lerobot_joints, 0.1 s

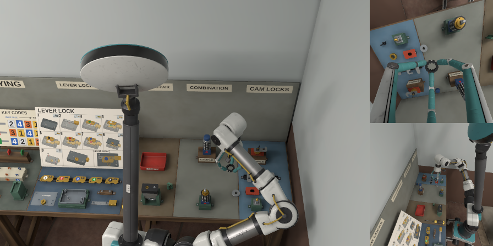R joints 152 61 -92 114 121 -111 1, 553 -301 165, 5 0 -100, 54 84 2, 33, tips 0 -21 199, 20 12 200, -20 12 199. Torso joints 107. Base. Camera -536 -409 1668, 64 18 -74, 23 -97 -3
{"j1.pos": 152.2, "j2.pos": 61.2, "j3.pos": -91.9, "j4.pos": 113.9, "j5.pos": 120.7, "j6.pos": -110.8, "j7.pos": 0.9, "grip.pos": 19, "thumb_x.pos": 0.0, "thumb_y.pos": -21.5, "thumb_z.pos": 199.0, "index_x.pos": 19.8, "index_y.pos": 11.9, "index_z.pos": 199.8, "middle_x.pos": -20.0, "middle_y.pos": 12.4, "middle_z.pos": 199.0, "t1.pos": 107.0, "forward.pos": 0.0, "left.pos": 0.0, "turn_left.pos": 0.0}

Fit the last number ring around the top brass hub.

{"j1.pos": 155.6, "j2.pos": 61.2, "j3.pos": -89.1, "j4.pos": 122.9, "j5.pos": 129.2, "j6.pos": -109.1, "j7.pos": 5.0, "grip.pos": 10, "thumb_x.pos": 0.0, "thumb_y.pos": -15.2, "thumb_z.pos": 197.3, "index_x.pos": 10.5, "index_y.pos": 6.2, "index_z.pos": 197.0, "middle_x.pos": -11.8, "middle_y.pos": 8.1, "middle_z.pos": 196.4, "t1.pos": 107.5, "forward.pos": 0.0, "left.pos": 0.0, "turn_left.pos": 0.0}
